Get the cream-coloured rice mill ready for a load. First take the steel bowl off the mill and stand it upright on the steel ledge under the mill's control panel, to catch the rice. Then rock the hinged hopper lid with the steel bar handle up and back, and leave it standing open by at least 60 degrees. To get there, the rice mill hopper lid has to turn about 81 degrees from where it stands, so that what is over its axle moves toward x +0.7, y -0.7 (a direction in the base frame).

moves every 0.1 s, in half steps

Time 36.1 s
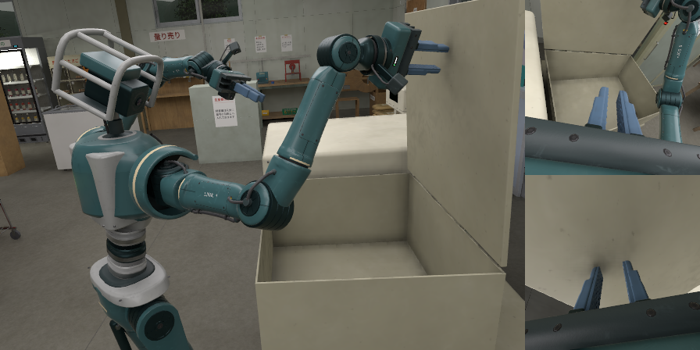C519 R590519446594513532478594528030e500576417 L498539500573541446448483417014e405523584

R545502496
R523500498
L500500500
hold
hold
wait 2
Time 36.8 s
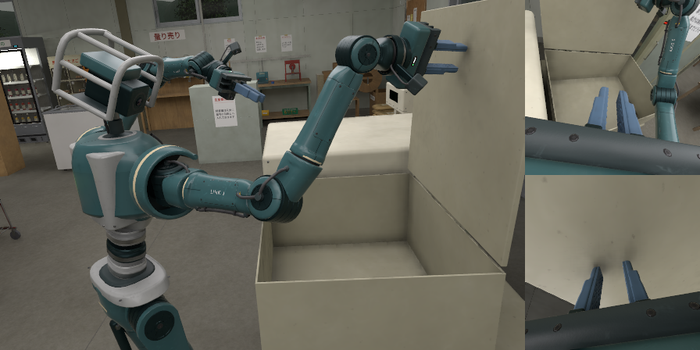C519 R596519446594512531478593529030e503575421 L498539499573541445447483417014e405524584

R500500497
hold
hold
hold
R486498498500500500540 L500500500500500500540
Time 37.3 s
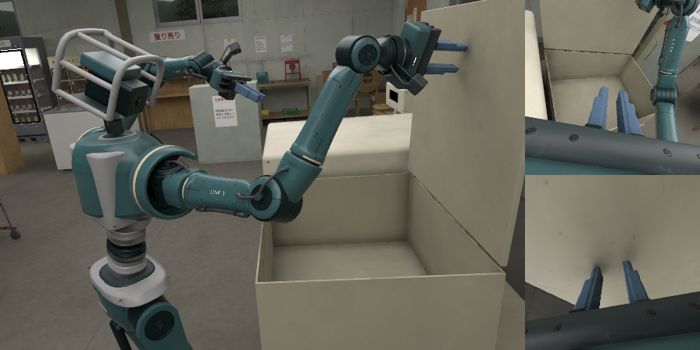C519 R596519446594512531478593529030e503575421 L498539499573541445447483417015e405524584

R468496497500500500540 L500500500500500500540
R446496495500500500540 L499498498500500500540
R431496492500500500540 L499498498500500500540
R420494490500500500535 L499498498500500500540
R414494492e455506456 L500500500500500500539
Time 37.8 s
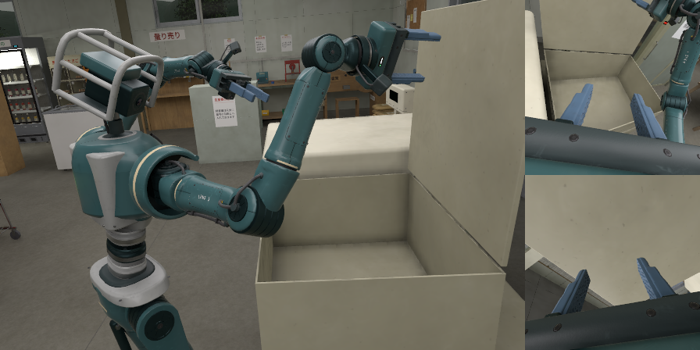C519 R579518443594512531479593529073e494576411 L498538499573541445447483417060e405524584

R421496492 L500500500
R434496492
R454498495 L500500500
R469498498
R484500499
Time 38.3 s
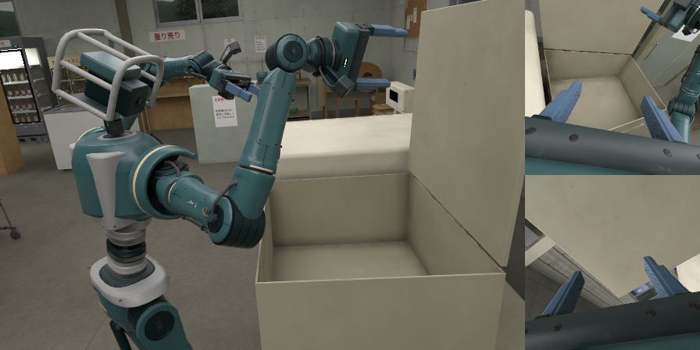C519 R565517442594512531479593529085e486577404 L498538499573541445447483417085e405524584

hold
hold
hold
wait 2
R501498502
hold
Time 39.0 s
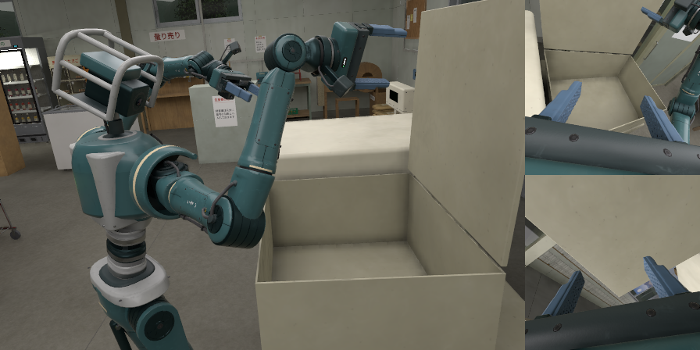C519 R565516442594512531479593529085e485577404 L498538499573541445447483417085e405524584

hold
hold
hold
hold
hold
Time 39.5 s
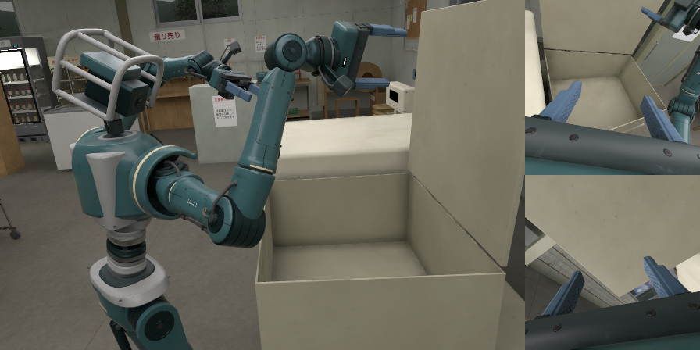C519 R565516442594512531479593529085e486577404 L498538499573541445448483417085e405524584

hold
hold
hold
hold
hold
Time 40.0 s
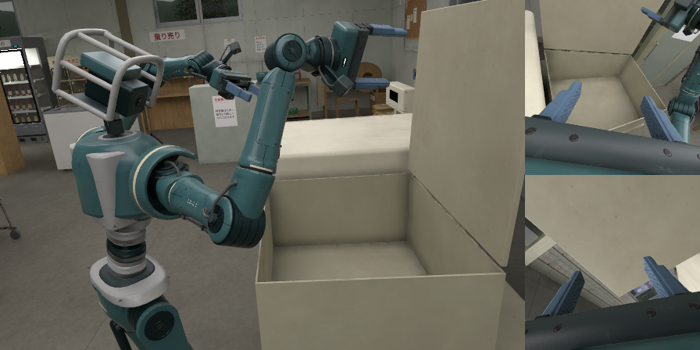C519 R565516442594512531479593529085e486577404 L498538499573541445447483417085e405524584

done
